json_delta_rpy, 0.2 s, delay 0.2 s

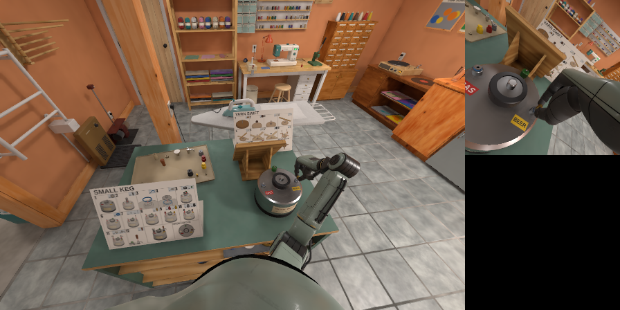R 675 -104 186, 4 3 -100, 83 55 5, 0, tips 20 43 149, 22 69 150, 8 53 78, -13 51 69. Base. Head 21 45. Camera 106 29 817, 66 25 -71, 36 -93 0

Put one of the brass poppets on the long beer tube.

{"arm": {"position": {"x": 0.1, "y": -0.1, "z": -1.3}}}
